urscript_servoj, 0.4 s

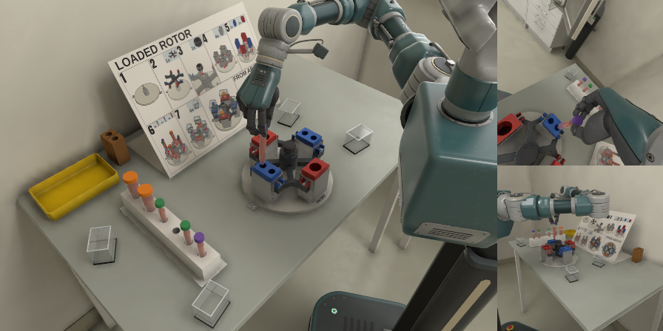R joints 102 72 -90 126 113 -63 -22, 394 -131 1009, -1 0 -100, 27 96 0, 14, tips 15 30 124, 24 59 125, 6 60 126, -10 42 56, -22 42 51. Torso joints 635. Base. Camera 263 551 1583, 17 -69 -71, -97 -23 -1
servoj([1.7766, 1.2518, -1.5629, 2.2030, 1.9781, -1.0929, -0.3773])
rq_move(217)
set_thumb([0.015, 0.030, 0.124])
set_index([0.024, 0.059, 0.125])
set_middle([0.006, 0.060, 0.126])
set_ring([-0.010, 0.042, 0.056])
set_little([-0.022, 0.042, 0.051])
set_torso([0.635])
set_base([0.000, 0.000, 0.0000])

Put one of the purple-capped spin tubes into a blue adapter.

servoj([1.7104, 1.2633, -1.5920, 2.2222, 1.9153, -1.0323, -0.3952])
rq_move(255)
set_thumb([0.016, 0.041, 0.122])
set_index([0.023, 0.053, 0.123])
set_middle([0.006, 0.054, 0.123])
set_little([-0.021, 0.041, 0.051])
set_base([0.000, 0.000, -0.0001])
